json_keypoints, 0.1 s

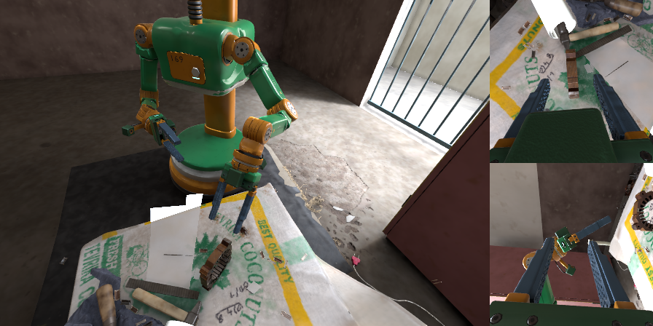R 380 123 296, 50 87 1, 0 1 -100, 46. L 473 307 206, 56 -8 -82, -16 -99 -1, 60. Camera 753 448 661, -71 -26 -65, -38 92 5
{"right": {"points": [320.1, 18.7, 295.3, 379.8, 122.6, 328.9, 379.7, 123.1, 262.9]}, "left": {"points": [405.4, 316.8, 305.1, 466.3, 267.3, 205.9, 478.8, 346.3, 206.5]}}

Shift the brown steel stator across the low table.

{"right": {"points": [320.3, 19.3, 273.5, 380.0, 123.2, 307.0, 379.9, 123.6, 241.0]}, "left": {"points": [404.9, 316.8, 282.5, 465.8, 267.4, 183.3, 478.2, 346.4, 183.8]}}
